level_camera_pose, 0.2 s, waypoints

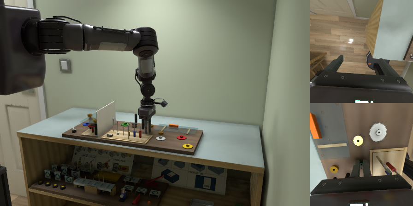R -36 462 1224, 0 100 0, -31 0 -95, 9. L -799 207 1456, 0 100 0, 95 0 -32, 110. Base. Camera 497, 0 25 97, 100 0 0
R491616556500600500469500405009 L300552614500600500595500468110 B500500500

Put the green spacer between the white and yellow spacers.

R491614556500600500469500405000
